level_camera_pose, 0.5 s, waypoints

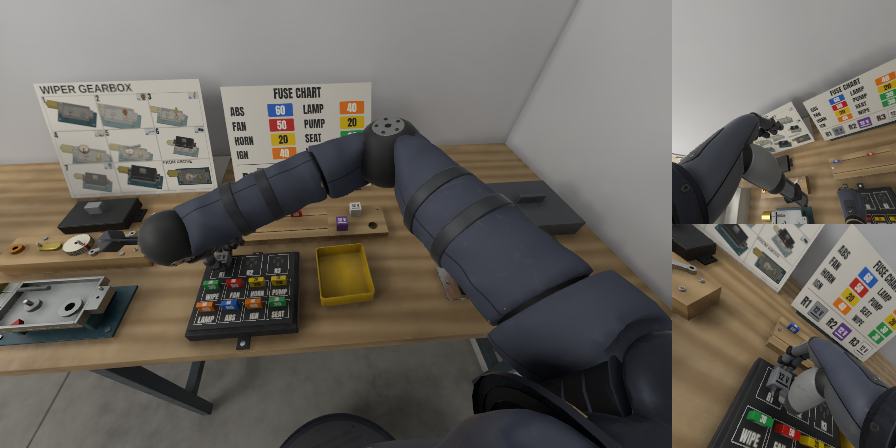R -242 455 325, -3 100 1, -6 -1 100, 21, tips 16 27 124, 27 63 125, 7 64 124, -10 43 56, -22 42 51. L -240 -17 404, 0 100 0, 34 0 -94, 96, tips 15 12 123, 21 -106 124, 4 -106 125, -13 -107 122, -28 -104 102. Base. Head -20 47. Camera 508, 0 73 68, 100 0 0
R440614331497600501494499600021t500500500i500500500m500500500r500500500l500500500 L440496351500600500534500406096t500500500i500500500m500500500r500500500l500500500 B500500500 E500500

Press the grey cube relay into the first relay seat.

R440609332498600500494500600024t500497500i500503500m500502501l500500501 L439496352500600500534500406096
